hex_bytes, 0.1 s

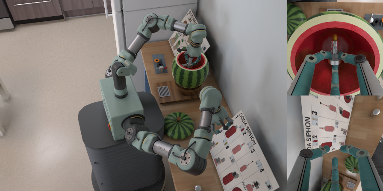R 332 1176 795, 34 94 -1, -91 33 23, 33, tips 0 -25 146, 21 12 146, -21 12 146. L 246 1250 1305, -10 99 -2, -64 -5 77, 18, tips 0 15 145, 14 -9 145, -16 -9 146. Base. Camera 2286, -2 76 65, 100 3 0

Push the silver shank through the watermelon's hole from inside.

800800800800800800C478008008008008008008008008007ED7F98BF800800800FA480081A80D81A7F380D7E67F4819800800800
